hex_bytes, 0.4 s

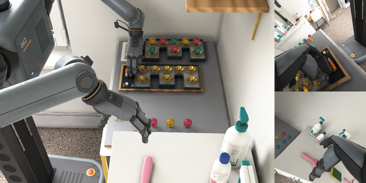R -53 687 540, -1 100 -1, 99 1 -15, 96, tips 17 -13 122, 29 106 123, 6 107 125, -18 107 121. L -49 997 1130, 0 100 0, 4 0 100, 63, tips 18 -7 124, 27 -87 125, 6 -86 125, -14 -43 56. Camera 1850, -2 72 70, 100 3 0

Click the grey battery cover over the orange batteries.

8018008008008008000008008008008008008008008008008008008008D28168B88008008007F87F68027F4800800800800800800800800800
